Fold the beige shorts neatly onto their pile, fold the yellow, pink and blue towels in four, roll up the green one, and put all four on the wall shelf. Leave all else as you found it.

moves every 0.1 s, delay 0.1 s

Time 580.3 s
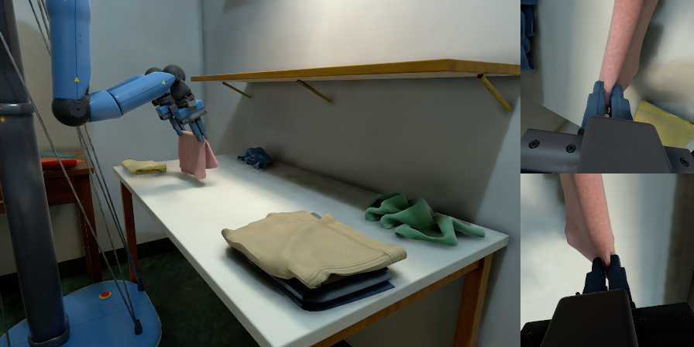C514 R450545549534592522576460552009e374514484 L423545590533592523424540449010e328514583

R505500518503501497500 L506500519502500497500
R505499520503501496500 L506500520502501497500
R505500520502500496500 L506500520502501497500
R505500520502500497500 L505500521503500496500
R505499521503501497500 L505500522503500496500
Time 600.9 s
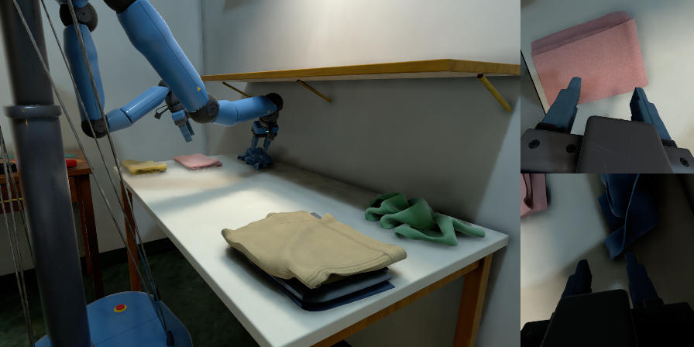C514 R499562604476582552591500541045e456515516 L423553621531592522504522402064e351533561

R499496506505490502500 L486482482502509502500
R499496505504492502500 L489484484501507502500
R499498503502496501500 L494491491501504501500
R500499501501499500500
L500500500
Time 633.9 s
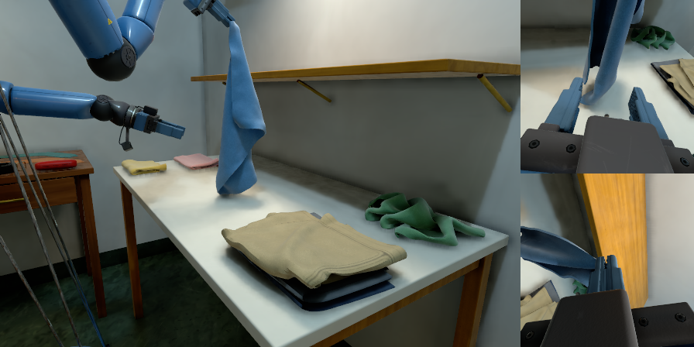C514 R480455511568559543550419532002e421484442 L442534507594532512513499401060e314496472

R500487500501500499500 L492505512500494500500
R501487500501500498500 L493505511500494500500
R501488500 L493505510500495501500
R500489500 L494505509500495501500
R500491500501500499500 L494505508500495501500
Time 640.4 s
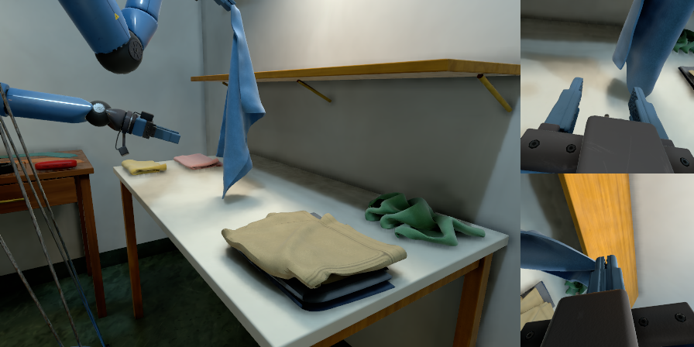C514 R480445511570556544547417530002e423480447 L436538517590534528529500404060e313496470

hold
hold
hold
hold
hold
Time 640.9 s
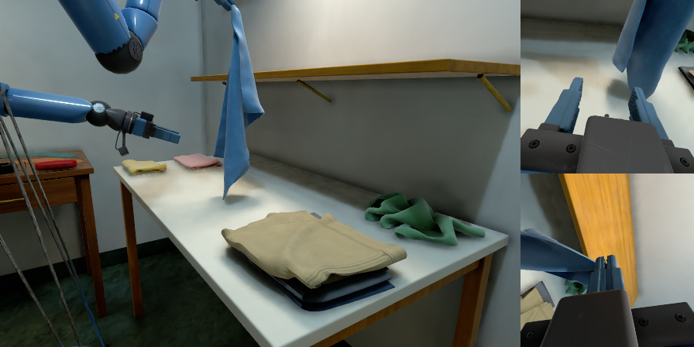C514 R480445511570556544547417530002e423480447 L436538517590534528529500404060e313496470

hold
hold
hold
hold
hold
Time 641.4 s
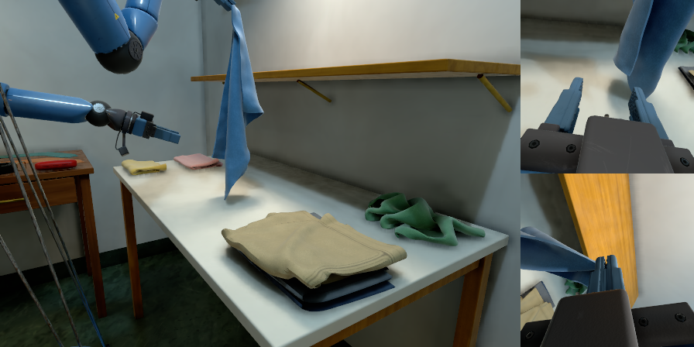C514 R480445511570556544547417530002e423480447 L436538517590534528529500404060e313496470

hold
hold
hold
hold
hold
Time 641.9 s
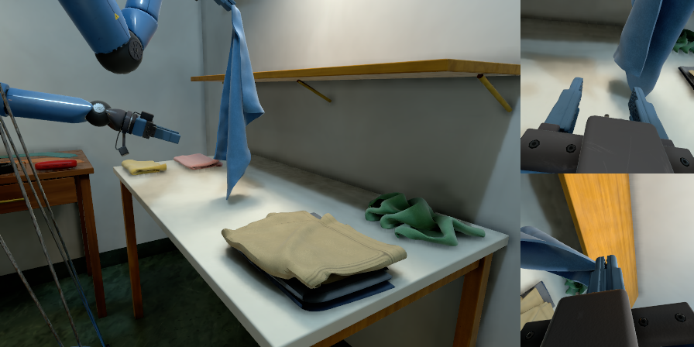C514 R480445511570556544547417530002e423480447 L436538517590534528529500404060e313496470

hold
hold
hold
hold
hold
hold
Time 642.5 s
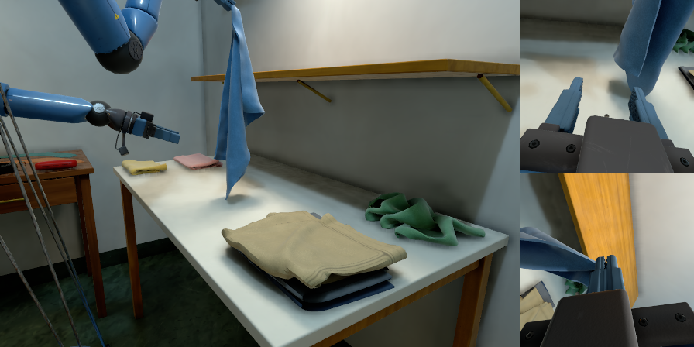C514 R480445511570556544547417530002e423480447 L436538517590534528529500404060e313496470

hold
hold
hold
hold
hold
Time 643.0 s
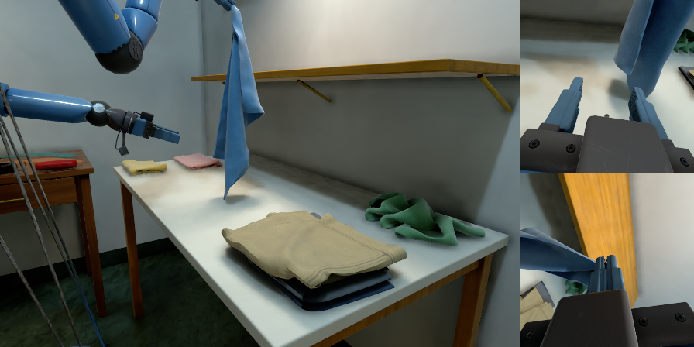C514 R480445511570556544547417530002e423480447 L436538517590534528529500404060e313496470

hold
hold
hold
hold
hold
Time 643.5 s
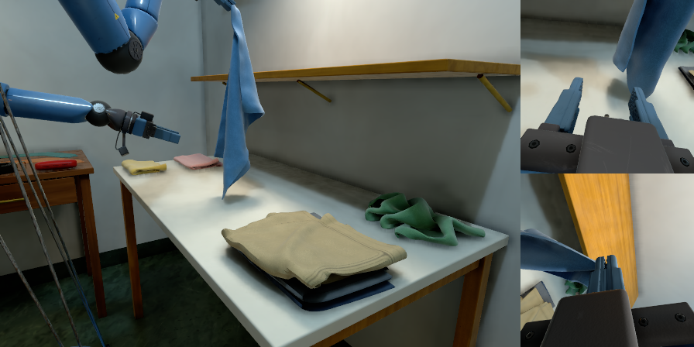C514 R480445511570556544547417530002e423480447 L436538517590534528529500404060e313496470

hold
hold
hold
hold
hold
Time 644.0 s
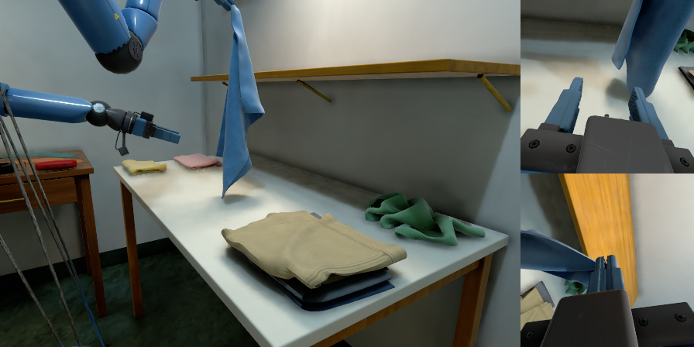C514 R480445511570556544547417530002e423480447 L436538517590534528529500404060e313496470

hold
hold
hold
hold
hold
hold
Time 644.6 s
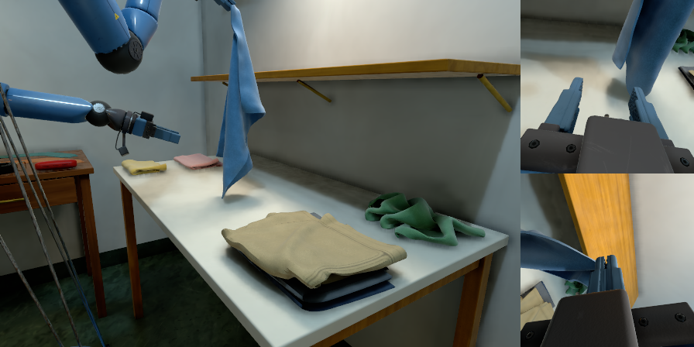C514 R480445511570556544547417530002e423480447 L436538517590534528529500404060e313496470

hold
hold
hold
hold
hold
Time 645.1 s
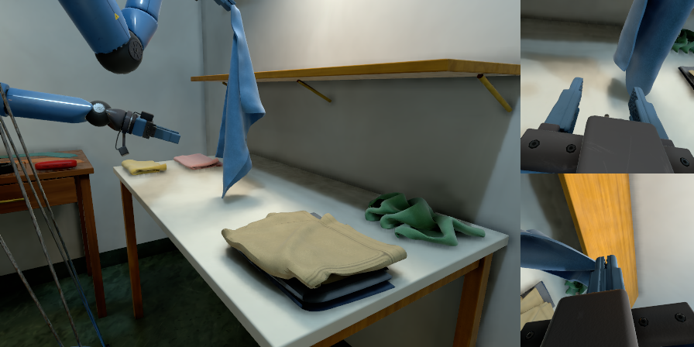C514 R480445511570556544547417530002e423480447 L436538517590534528529500404060e313496470

hold
hold
hold
hold
hold
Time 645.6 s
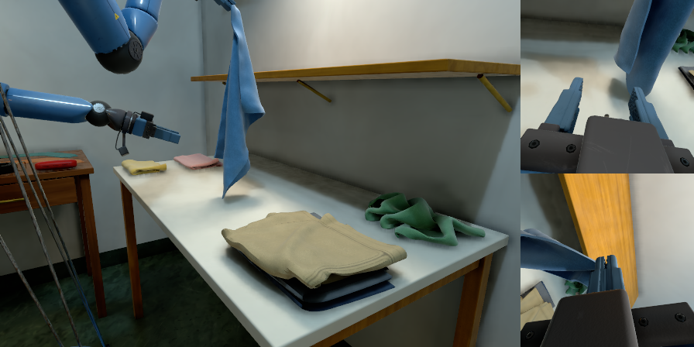C514 R480445511570556544547417530002e423480447 L436538517590534528529500404060e313496470

hold
hold
hold
hold
hold
